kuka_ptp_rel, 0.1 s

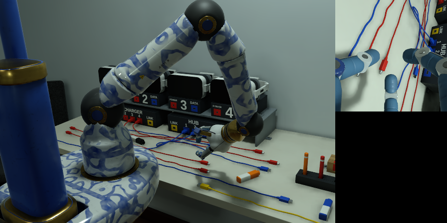R joints 58 46 13 117 -135 -58 82, 396 -94 106, 26 78 -57, 91 1 43, 35, tips 0 -25 147, 22 13 147, -22 13 147. Torso joints 574. Base. Camera -518 -651 612, 75 57 -33, 59 -81 -6

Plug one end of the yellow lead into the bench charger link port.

PTP_REL {A1 1.21, A2 1.73, A3 -0.59, A4 -3.71, A5 -4.83, A6 -3.42, A7 -0.31}
